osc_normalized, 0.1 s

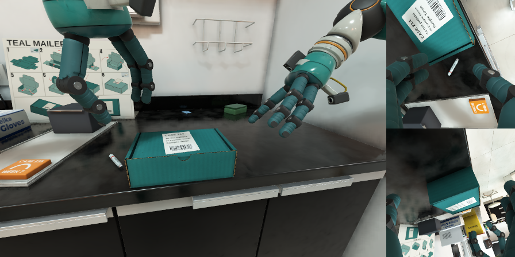R 489 -166 90, -7 65 -76, -96 16 22, 126, tips 0 -76 145, 12 75 146, -12 75 146. L 441 87 138, 22 -8 -97, -86 45 -23, 59, tips 0 38 146, 12 -37 147, -12 -37 147. Base. Head -3 20. Camera 201 -5 182, 94 -5 -34, -6 -100 0

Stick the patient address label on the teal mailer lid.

[-0.005, -0.029, 0.044, -0.032, 0.055, -0.061, -1.00, 0.000, 0.000, 0.000, 0.000, 0.007, -0.001, 0.000, 0.006, -0.003, -0.023, 0.054, 0.030, -0.002, -0.035, -0.097, 0.00, 0.000, 0.000, 0.000, 0.000, 0.000, 0.000, 0.000, 0.000, 0.000, 0.000, 0.000, 0.000, 0.000, 0.000]
